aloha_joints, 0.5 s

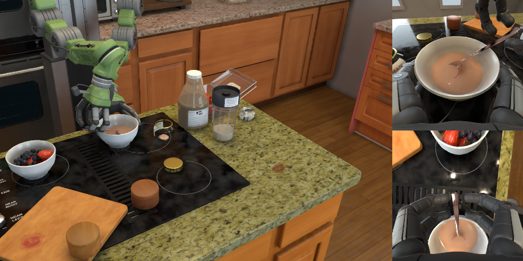R joints 1 13 55 38 109 130 -53, 592 -305 93, 0 -38 -92, -100 2 -1, 23, tips 18 -20 130, 18 19 130, -18 21 131, -18 -21 131. L joints -46 -6 44 51 128 37 -51, 579 -194 44, 83 -36 -42, -39 -92 0, 126, tips 18 78 144, 18 -75 144, -18 -59 147, -18 59 148. Torso joints 810. Camera 1649 -797 779, -63 57 -52, 66 75 3
[-0.811, -0.111, 0.761, 0.890, 2.233, 0.653, -0.899, 1.00, 0.018, 0.078, 0.144, 0.018, -0.075, 0.144, -0.018, -0.059, 0.147, -0.018, 0.059, 0.148, 0.019, 0.222, 0.957, 0.660, 1.909, 2.277, -0.925, 0.19, 0.018, -0.020, 0.130, 0.018, 0.019, 0.130, -0.018, 0.021, 0.131, -0.018, -0.021, 0.131, 0.810]

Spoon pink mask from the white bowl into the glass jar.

[-0.811, -0.110, 0.761, 0.889, 2.233, 0.655, -0.901, 1.00, 0.018, 0.085, 0.141, 0.018, -0.086, 0.140, -0.018, -0.081, 0.143, -0.018, 0.081, 0.143, 0.005, 0.238, 1.078, 0.594, 1.811, 2.407, -1.032, 0.20, 0.018, -0.021, 0.131, 0.018, 0.021, 0.130, -0.018, 0.021, 0.131, -0.018, -0.021, 0.131, 0.810]
